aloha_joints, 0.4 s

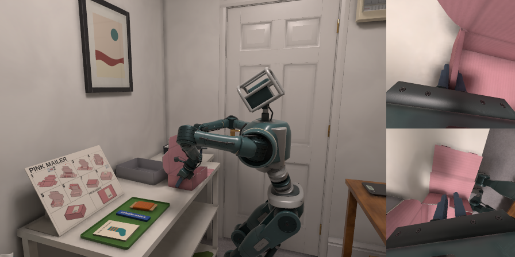R joints 95 44 -95 103 -87 87 -51, 456 -180 101, 0 0 -100, -94 -35 0, 16. L joints 105 26 -127 114 -127 57 -81, 486 95 24, 52 -4 -85, -8 -100 -1, 9. Torso joints 328. Base. Camera -57 1318 574, 34 -93 -17, -94 -34 -1
[1.831, 0.451, -2.222, 1.983, -2.213, 0.987, -1.405, 0.09, 1.657, 0.760, -1.665, 1.802, -1.518, 1.522, -0.890, 0.14, 0.328, 0.000, 0.000, 0.000]

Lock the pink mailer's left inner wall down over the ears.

[1.805, 0.441, -2.232, 1.970, -2.262, 0.986, -1.377, 0.08, 1.622, 0.958, -1.725, 1.807, -1.567, 1.466, -1.798, 0.13, 0.325, 0.000, 0.000, 0.000]
